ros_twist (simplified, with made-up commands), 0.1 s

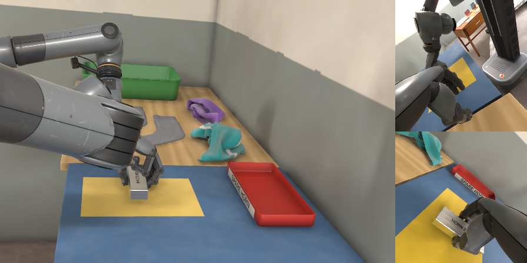R 489 236 39, 0 0 -100, 98 -20 0, 34, tips 17 25 123, 26 75 125, 6 76 124, -14 43 56. L 452 434 92, -1 -1 -100, 17 99 -1, 44, tips 17 -17 123, 26 -77 124, 6 -77 124, -13 -40 67. Camera 183 -753 494, 39 87 -30, 92 -38 10

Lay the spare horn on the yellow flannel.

right_twist: {linear: {x: -0.001, y: 0.003, z: -0.049}, angular: {x: 0.00, y: 0.00, z: 0.00}}
right_gripper: {position: 0.019}
right_thumb: {thumb_x: 0.000, thumb_y: 0.000, thumb_z: 0.000}
right_index: {index_x: 0.000, index_y: 0.000, index_z: 0.000}
right_middle: {middle_x: 0.000, middle_y: 0.000, middle_z: 0.000}
right_ring: {ring_x: 0.000, ring_y: 0.000, ring_z: 0.000}
left_twist: {linear: {x: 0.000, y: 0.000, z: 0.000}, angular: {x: 0.00, y: 0.00, z: 0.00}}
left_gripper: {position: 0.044}
left_thumb: {thumb_x: 0.000, thumb_y: 0.000, thumb_z: 0.000}
left_index: {index_x: 0.000, index_y: 0.000, index_z: 0.000}
left_middle: {middle_x: 0.000, middle_y: 0.000, middle_z: 0.000}
left_ring: {ring_x: 0.000, ring_y: 0.000, ring_z: 0.000}
